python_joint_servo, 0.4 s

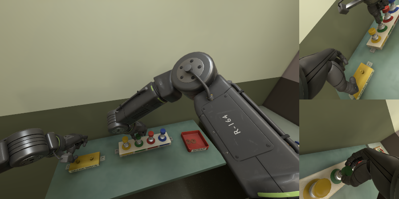R joints 115 2 -135 95 92 -76 144, 520 -70 846, 0 0 -100, 50 -87 0, 26, tips 12 20 104, 20 58 105, 5 58 105, -9 36 47, -18 35 42. L joints 89 62 -95 128 58 -59 51, 471 168 885, 0 0 -100, -92 40 0, 24, tips 13 -14 91, 14 -65 92, 5 -37 62, -8 -34 55, -18 -32 50. Torso joints 634. Base. Camera 139 -22 1323, 79 -22 -56, -27 -96 0
right.servo_j([2.013, 0.033, -2.362, 1.652, 1.599, -1.325, 2.522])
right.gripper.move(0.026)
right.move_thumb(0.012, 0.020, 0.104)
right.move_index(0.020, 0.058, 0.105)
right.move_middle(0.005, 0.058, 0.105)
right.move_ring(-0.009, 0.036, 0.047)
right.move_little(-0.018, 0.035, 0.042)
left.servo_j([1.557, 1.089, -1.666, 2.228, 1.011, -1.032, 0.888])
left.gripper.move(0.024)
left.move_thumb(0.013, -0.014, 0.091)
left.move_index(0.014, -0.065, 0.092)
left.move_middle(0.005, -0.037, 0.062)
left.move_ring(-0.008, -0.034, 0.055)
left.move_little(-0.018, -0.032, 0.050)
torso.move(0.634)
base.move(0.000, 0.000, 0.000)

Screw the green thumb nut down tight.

right.servo_j([1.981, 0.377, -2.292, 1.964, 0.981, -1.008, 1.919])
right.gripper.move(0.031)
right.move_thumb(0.011, 0.018, 0.104)
right.move_index(0.020, 0.060, 0.105)
right.move_middle(0.005, 0.060, 0.105)
right.move_ring(-0.009, 0.035, 0.047)
right.move_little(-0.018, 0.034, 0.043)
left.servo_j([1.556, 1.090, -1.667, 2.228, 1.010, -1.032, 0.888])
left.move_index(0.013, -0.065, 0.092)
left.move_ring(-0.009, -0.034, 0.055)
left.move_little(-0.018, -0.032, 0.049)
